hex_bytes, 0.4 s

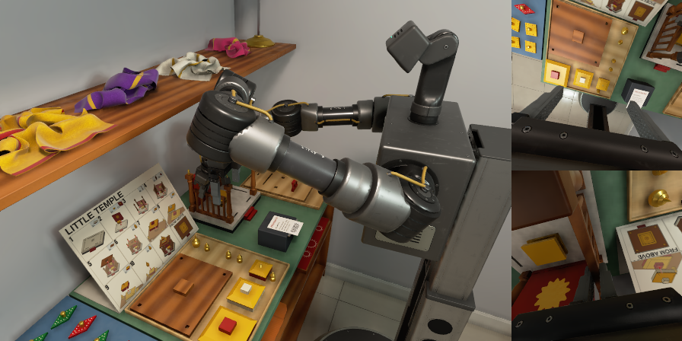R -204 754 1098, -29 95 13, -43 -1 -90, 11. L -80 530 798, 0 100 0, 37 0 93, 110. Base. Camera 884, 0 51 86, 100 0 0

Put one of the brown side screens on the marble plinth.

80A8068018007F57FFB78800800800800800800000800800800
